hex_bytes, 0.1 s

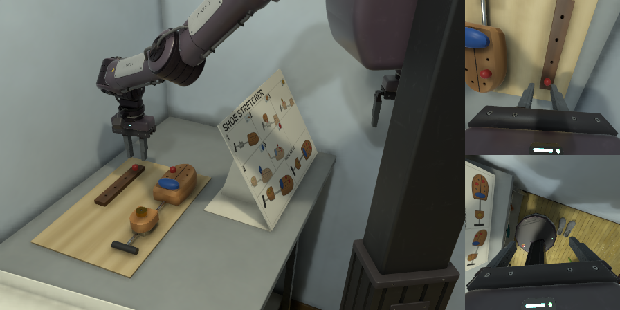R 440 514 1014, 1 100 0, 100 -1 -4, 110. L -262 661 1073, 1 100 0, -96 1 29, 33. Camera 734, 1 52 85, 100 -2 0

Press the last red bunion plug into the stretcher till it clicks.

8008008008008008000007F98188157FD7FB7D9B24
